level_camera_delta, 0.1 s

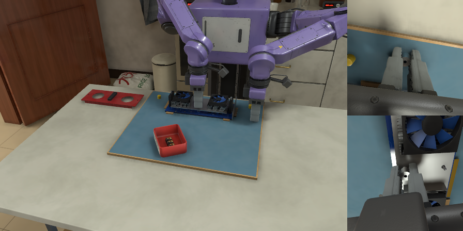R 63 558 939, 0 100 0, 17 0 99, 14. L 254 583 875, 0 100 0, -29 0 -96, 14. Base. Camera 610, -3 54 84, 100 5 0

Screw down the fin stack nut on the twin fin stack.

R500500501500500500515 L500500500500500500486 B500500500
